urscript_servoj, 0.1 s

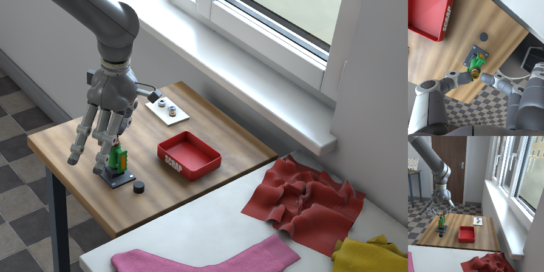R joints -24 29 -46 118 16 53 124, 510 -118 113, 0 1 -100, -100 -2 0, 17, tips 0 -21 158, 30 123 159, 0 19 161, -30 122 159. Torso joints 669. Base. Camera -487 -713 1007, 74 29 -60, 42 -91 8
servoj([-0.4229, 0.5027, -0.8101, 2.0532, 0.2752, 0.9311, 2.1676])
rq_move(227)
set_thumb([0.000, -0.021, 0.158])
set_index([0.030, 0.123, 0.159])
set_middle([0.000, 0.019, 0.161])
set_ring([-0.030, 0.122, 0.159])
set_torso([0.669])
set_base([0.000, 0.000, 0.0000])

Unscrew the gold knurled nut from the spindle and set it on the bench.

servoj([-0.5282, 0.5662, -0.9442, 2.0516, 0.3633, 0.9842, 2.5599])
set_thumb([0.000, -0.020, 0.158])
set_index([0.030, 0.125, 0.156])
set_ring([-0.030, 0.126, 0.156])
set_base([0.000, 0.000, -0.0001])
